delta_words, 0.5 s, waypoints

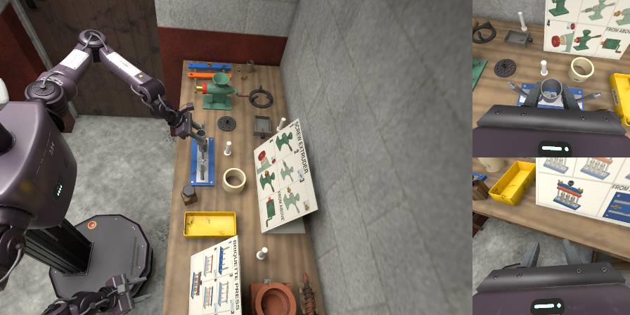R -186 1086 153, 63 71 32, 45 0 -89, 47. L -35 965 734, 70 71 6, 8 1 -100, 40. Base. Camera 1162, 10 83 54, 99 -12 0

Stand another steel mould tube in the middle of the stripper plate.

R right 0 L left 2 down 28 near 8 cw 3 close 10 B500500500
